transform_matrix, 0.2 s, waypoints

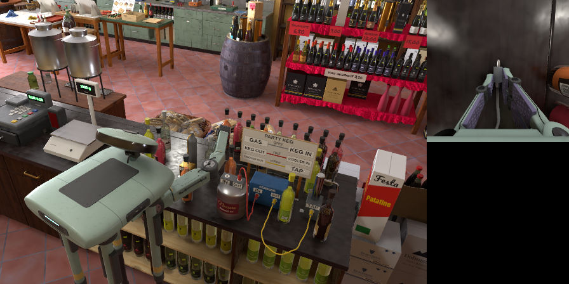R 929 75 23, 11 27 -96, 97 19 16, 16. Base. Camera -624 -906 1306, 71 46 -54, 56 -83 3
matrix: -0.226 0.968 0.107 0.929 0.943 0.190 0.272 0.075 0.243 0.162 -0.956 0.023; gripper: 0.016
base: 0.000 0.000 0.000

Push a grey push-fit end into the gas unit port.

matrix: -0.226 0.968 0.108 0.930 0.943 0.190 0.273 0.073 0.244 0.163 -0.956 0.030; gripper: 0.000
